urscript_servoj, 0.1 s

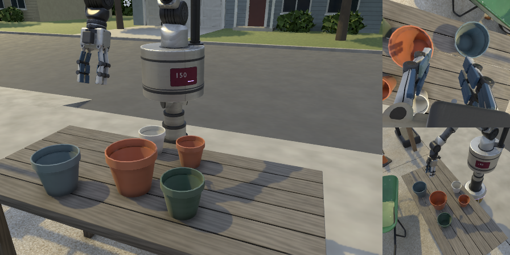R joints 46 47 79 2 36 -4, 488 -467 395, 24 -22 -94, -68 -73 -1, 59. Torso joints 216. Camera 1500 -553 626, -84 37 -39, 40 92 0
servoj([0.8032, 0.8118, 1.3763, 0.0375, 0.6198, -0.0756])
rq_move(130)
set_torso([0.216])

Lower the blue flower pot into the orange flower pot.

servoj([0.8669, 0.9029, 1.2148, 0.0175, 0.6461, -0.0381])
